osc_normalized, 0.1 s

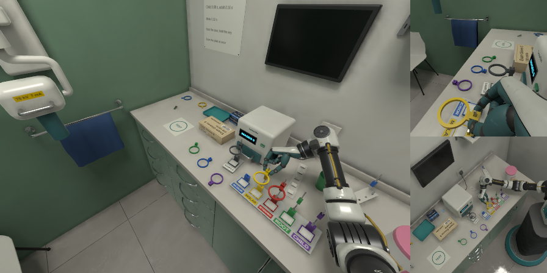R 498 -277 137, -37 48 -80, 76 64 4, 5, tips 16 32 124, 16 60 125, 7 44 66, -10 41 59, -21 40 54. Base. Camera 77 -8 669, 77 -2 -64, -3 -100 0

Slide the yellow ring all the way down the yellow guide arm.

[0.000, -0.001, -0.014, 0.000, 0.000, 0.000, 1.00, 0.000, 0.000, 0.000, 0.000, 0.000, 0.000, 0.000, 0.000, 0.000, 0.000, 0.000, 0.000, 0.000, 0.000, 0.000, 0.000, 0.000, 0.000]
